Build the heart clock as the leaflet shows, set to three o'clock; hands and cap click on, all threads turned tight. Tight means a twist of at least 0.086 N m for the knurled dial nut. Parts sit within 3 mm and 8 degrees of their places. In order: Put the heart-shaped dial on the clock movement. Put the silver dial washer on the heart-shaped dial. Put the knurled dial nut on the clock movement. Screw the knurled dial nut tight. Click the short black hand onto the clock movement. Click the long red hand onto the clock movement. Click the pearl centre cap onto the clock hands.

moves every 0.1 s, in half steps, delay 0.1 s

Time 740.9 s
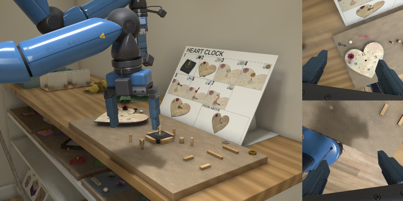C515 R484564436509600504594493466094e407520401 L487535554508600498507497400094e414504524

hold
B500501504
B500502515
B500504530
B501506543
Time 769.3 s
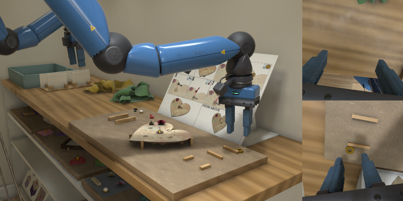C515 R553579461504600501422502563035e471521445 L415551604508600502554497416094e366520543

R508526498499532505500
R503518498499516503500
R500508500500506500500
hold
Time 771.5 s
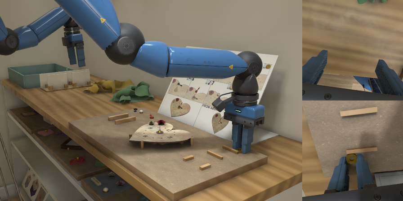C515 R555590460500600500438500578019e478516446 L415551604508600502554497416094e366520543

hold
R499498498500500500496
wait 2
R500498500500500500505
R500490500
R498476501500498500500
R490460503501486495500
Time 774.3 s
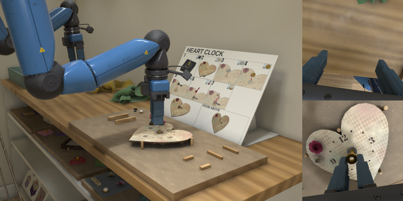C515 R498578483500600500526500403019e432535442 L415551604508600502554497416094e366520543

R500504500
hold
hold
R500502500
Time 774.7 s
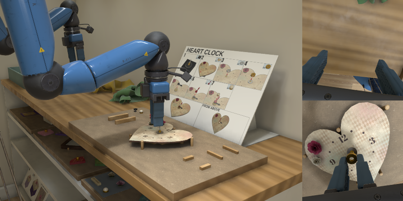C515 R498578483500600500526500403019e431535442 L415551604508600502554497416094e366520543

R500504500
R500508500
R500512500
R499514498
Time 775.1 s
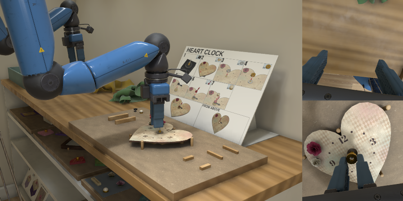C515 R498580483500600500526500403019e431535442 L415551604508600502554497416094e366520543

R499514498
R500512500
R500508500
R500506500
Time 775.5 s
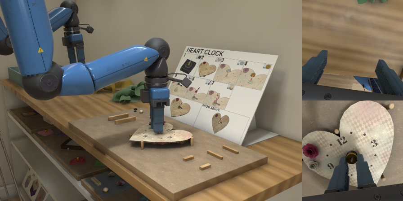C515 R498583483500600500526500403019e431536442 L415551604508600502554497416094e366520543

R500504500
R500502500
hold
hold
R499500503500546500500
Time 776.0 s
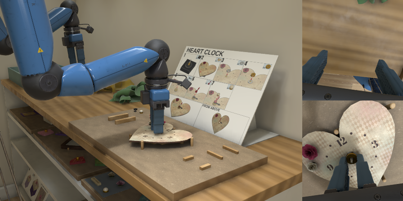C515 R498584483500600500526500403019e431536441 L415551604508600502554497416094e366520543

R500500507500592500500
R502500508500604500500
R502500508500606500500
R504500507500606500500
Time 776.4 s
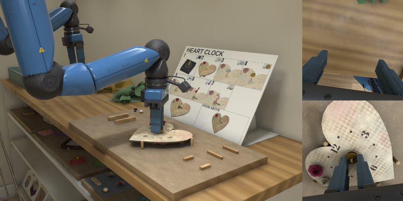C515 R498584485500600500462500408019e431535442 L415551604508600502554497416094e366520543

R506500506500606500500
R505500504500606500500
R506500503500606500500
R508500502500608500500
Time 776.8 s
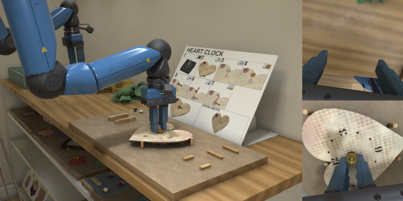C515 R499584486500600500411500455019e433535443 L415551604508600502554497416094e366520543

R507500500500606500500
R506500499500606500500
R507500496500608500500
R506500494500606500500
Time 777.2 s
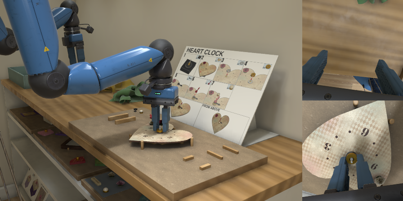C515 R501584486500600500410500544019e434535444 L415551604508600502554497416094e366520543

R504500495500606500500
R503500494500608500500
R502500492500606500500
R500500493500606500500
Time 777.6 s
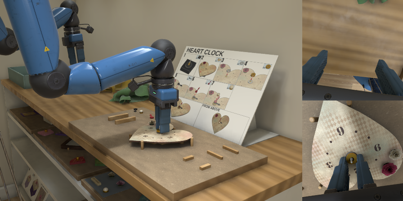C515 R502584484500600500471500596019e434535444 L415551604508600502554497416094e366520543

R498500492500606500500
R498500492500606500500
R496500493500608500500
R494500494500608500500
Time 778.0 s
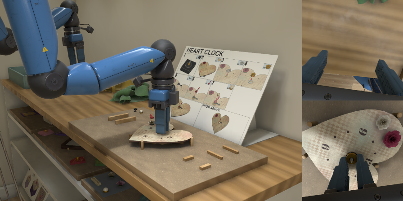C515 R502584483500600500541500591019e434535443 L415551604508600502554497416094e366520543

R492500495500606500500
R494500497500606500500
R492500498500608500500
R491500501500608500500
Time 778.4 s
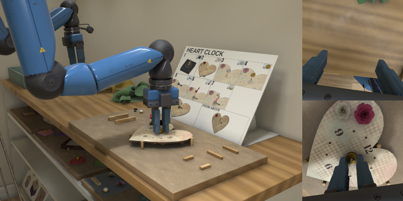C515 R501584482500600500598500522019e432535442 L415551604508600502554497416094e366520543

R491500501500606500500
R492500502500606500500
R493500504500600500510
R495500503500562500508
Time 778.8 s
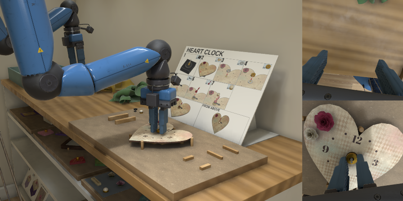C515 R499584482500600500583500444019e431536441 L415551604508600502554497416094e366520543

R498500501
R500500500500502500500
hold
hold
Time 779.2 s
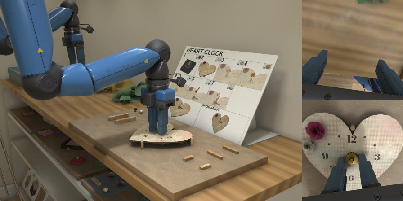C515 R499584482500600500571500430027e431536441 L415551604508600502554497416094e366520543

R500498500500492500500
R502498499500456500500
R506500499500418500500
R509500499500402500500
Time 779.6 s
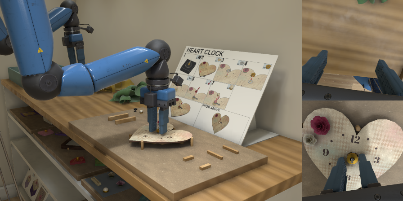C515 R499584482500600500586500449027e431536441 L415551604508600502554497416094e366520543

R507500500500398500500
R504500502500398500500
R504500502500398500500
R502498503500398500500
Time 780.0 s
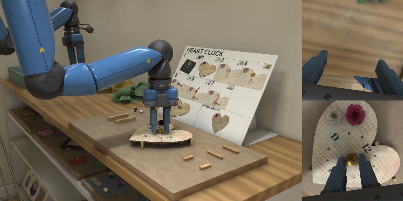C515 R500584483500600500597500524027e432535442 L415551604508600502554497416094e366520543

R500498504500398500500
R500500504500398500500
R500500504500398500500
R499498503500398500500
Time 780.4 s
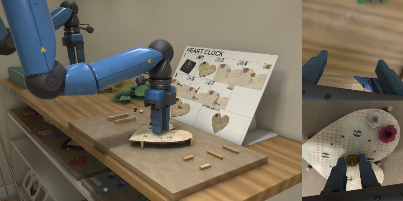C515 R501584483500600500552500586027e433535442 L415551604508600502554497416094e366520543

R497498502500398500500
R497500502500398500500
R497500499499398498500
R499500498499398498500
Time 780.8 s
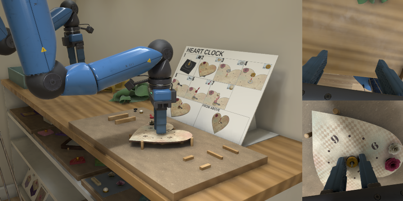C515 R500584484500600500476500597027e433535443 L415551604508600502554497416094e366520543

R499500498498398501500
R500500500498398501500
R500498500500398500500
R500498500500398500500
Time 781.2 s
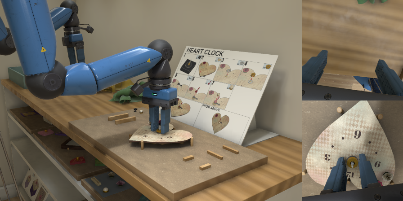C515 R500584484500600500414500552027e433535443 L415551604508600502554497416094e366520543

R500500500500398500500
R500500500500398500500
R500500500500398500500
R500500500500398500500
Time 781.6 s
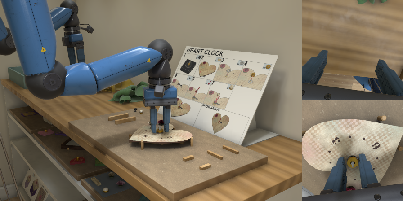C515 R500584484500600500403500476027e433535443 L415551604508600502554497416094e366520543

R500498500500398500500
R499498498500398500500
R499500498500398500500
R500500500500398500500
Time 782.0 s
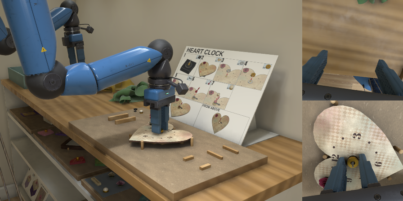C515 R500584484500600500440500420027e433535443 L415551604508600502554497416094e366520543

R500500500500406500488
R500500500500442500500
R500500500500480500500
hold
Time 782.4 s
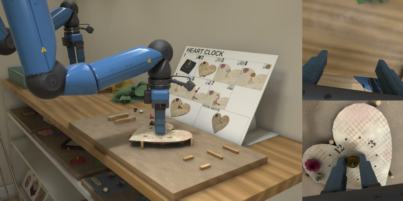C515 R500584484500600500501500400021e433535443 L415551604508600502554497416094e366520543

hold
hold
R500498500500544500500
R500498500500588500500
R500498500500600500500
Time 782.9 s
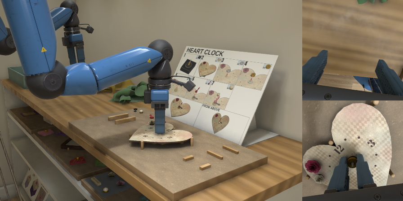C515 R500584484500600500497500400019e433535443 L415551604508600502554497416094e366520543

R500500500500602500500
R500500500499602498500
R500498500499602498500
R500500500500602500500
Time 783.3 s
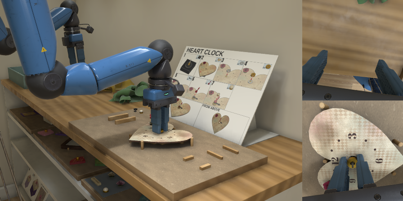C515 R500584484500600500421500438019e433535443 L415551604508600502554497416094e366520543

R500500500502602499500
R500500500502602499500
R500500500500602500500
R500500500500602500500
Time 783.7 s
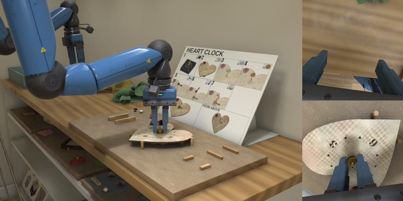C515 R500584484500600500400500502019e432535442 L415551604508600502554497416094e366520543

R500500500500602500500
R500500500500602500500
R500500500500602500500
R500500500500602500500
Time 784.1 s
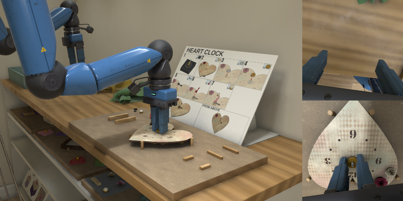C515 R500584484500600500438500579019e433535443 L415551604508600502554497416094e366520543

R500500500500604500500
R500500500500602500500
R500500500500602500500
R500500500500602500500
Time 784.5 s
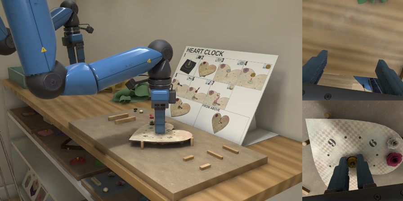C515 R500584484500600500512500599019e433535443 L415551604508600502554497416094e366520543

R500500500500602500500
R500500500500602500500
R500500500500602500500
R500500500500602500500
